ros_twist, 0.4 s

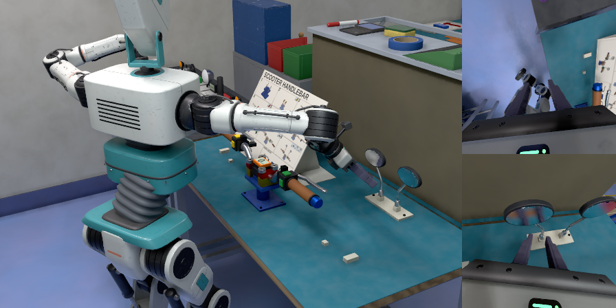R 482 -551 79, 45 -55 -70, -76 -65 3, 34. L 351 288 247, -6 -17 -98, 79 -61 6, 49. Base. Camera -1081 -1136 930, 73 54 -41, 57 -82 -5

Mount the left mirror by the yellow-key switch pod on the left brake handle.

right_twist: {linear: {x: 0.007, y: -0.023, z: -0.022}, angular: {x: -0.01, y: 0.02, z: 0.01}}
right_gripper: {position: 0.034}
left_twist: {linear: {x: 0.000, y: 0.000, z: 0.000}, angular: {x: 0.00, y: 0.00, z: 0.00}}
left_gripper: {position: 0.049}
cmd_vel: {linear: {x: 0.000, y: 0.000}, angular: {z: 0.000}}
